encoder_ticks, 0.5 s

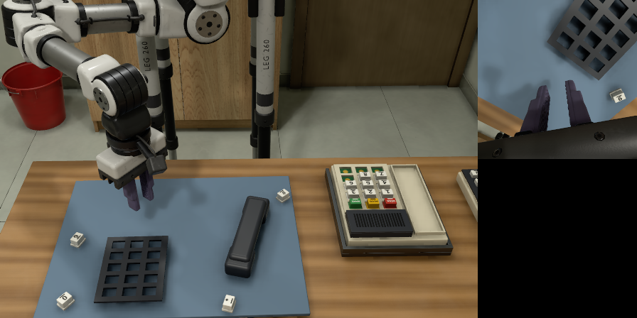R joints 71 98 -83 113 -79 93 -6, 676 -101 88, 0 1 -100, 76 -65 -1, 22. Torso joints 572. Base. Camera 1336 58 725, -77 2 -64, 2 100 0
2851,3163,1100,3335,1144,3104,1977,22,572,0,0,2048

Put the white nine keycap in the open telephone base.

2909,3127,1065,3195,1084,3103,1602,22,572,0,0,2048
